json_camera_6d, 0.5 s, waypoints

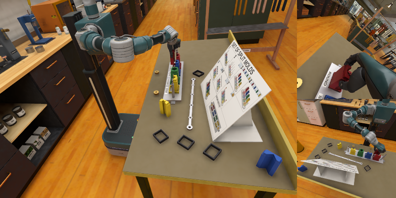R 160 -309 1145, 18 64 75, 22 -77 60, 49, tips 15 14 124, 23 79 125, 6 79 125, -10 43 56, -22 42 50. Base. Camera 1481, -14 -77 -62
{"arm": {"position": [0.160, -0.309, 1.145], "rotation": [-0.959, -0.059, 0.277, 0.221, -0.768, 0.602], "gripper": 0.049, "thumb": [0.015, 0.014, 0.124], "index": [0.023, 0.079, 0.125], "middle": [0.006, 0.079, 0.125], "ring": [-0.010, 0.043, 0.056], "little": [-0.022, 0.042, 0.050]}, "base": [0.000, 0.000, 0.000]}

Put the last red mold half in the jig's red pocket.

{"arm": {"position": [0.181, -0.290, 1.172], "rotation": [-0.973, -0.009, 0.230, 0.152, -0.778, 0.610], "gripper": 0.035, "thumb": [0.017, 0.040, 0.119], "index": [0.022, 0.067, 0.123], "middle": [0.006, 0.066, 0.122], "ring": [-0.011, 0.042, 0.057], "little": [-0.022, 0.042, 0.050]}, "base": [0.000, 0.000, 0.000]}
